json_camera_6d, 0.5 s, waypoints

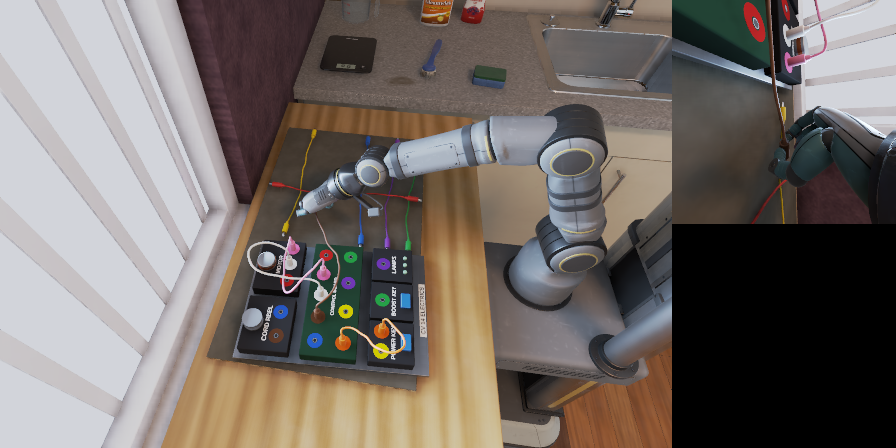R -54 -32 895, -19 16 97, -92 31 -23, 1, tips 15 28 90, 15 47 92, 5 38 53. Base. Camera 1623, -1 -61 -79
{"arm": {"position": [-0.054, -0.032, 0.895], "rotation": [0.342, 0.935, -0.091, -0.920, 0.314, -0.235], "gripper": 0.001, "thumb": [0.015, 0.028, 0.090], "index": [0.015, 0.047, 0.092], "middle": [0.005, 0.038, 0.053]}, "base": [0.000, 0.000, 0.000]}

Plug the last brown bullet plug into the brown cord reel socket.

{"arm": {"position": [-0.054, -0.024, 0.905], "rotation": [0.342, 0.935, -0.091, -0.920, 0.313, -0.235], "gripper": 0.001, "thumb": [0.016, 0.034, 0.088], "index": [0.016, 0.041, 0.089], "middle": [0.005, 0.038, 0.053]}, "base": [0.000, 0.000, 0.000]}
